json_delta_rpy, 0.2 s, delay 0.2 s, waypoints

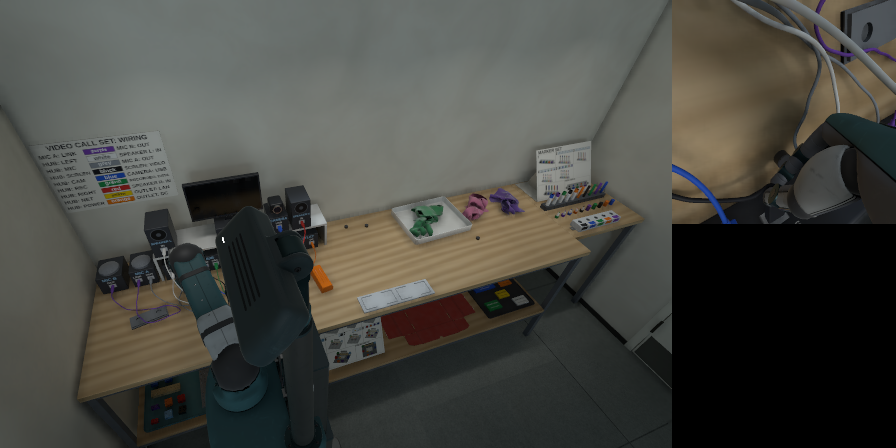R 199 -695 45, -41 -73 -54, 79 0 -61, 0, tips 15 40 125, 16 55 126, 6 44 66. Base. Camera 6 493 1282, -27 -70 -66, -94 34 3

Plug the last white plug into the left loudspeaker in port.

{"arm": {"position": {"x": -3.3, "y": -6.1, "z": 0.8}, "rotation": {"roll": -0.2, "pitch": -0.2, "yaw": -0.4}, "thumb": {"thumb_x": 1.1, "thumb_y": 12.5, "thumb_z": -4.0}, "index": {"index_x": 2.0, "index_y": -11.5, "index_z": -4.0}, "middle": {"middle_x": 0.0, "middle_y": 1.0, "middle_z": -2.6}}}
